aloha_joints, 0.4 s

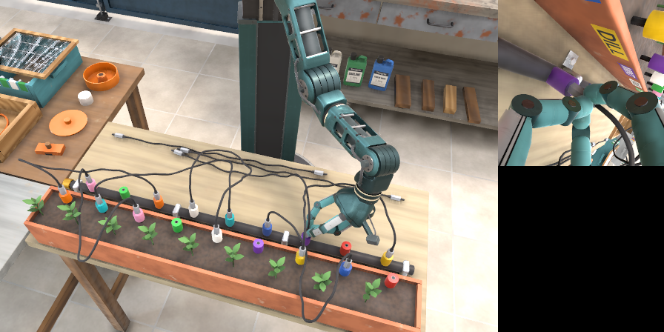R joints -24 36 60 -13 -87 114, 581 77 87, 18 -74 -65, -17 -67 72, 2, tips 0 4 143, 10 6 151, -10 6 151. Torso joints 715. Base. Camera 1106 -77 982, -63 0 -78, 0 100 0
[-0.421, 0.626, 1.054, -0.224, -1.513, 1.984, 0.01, 0.000, 0.004, 0.143, 0.010, 0.006, 0.151, -0.010, 0.006, 0.151, 0.715, 0.000, 0.000, 0.000]

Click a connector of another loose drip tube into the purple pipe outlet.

[-0.493, 0.652, 1.064, -0.231, -1.560, 2.045, 0.22, 0.000, -0.023, 0.152, 0.022, 0.013, 0.153, -0.023, 0.013, 0.152, 0.715, 0.000, 0.000, 0.000]
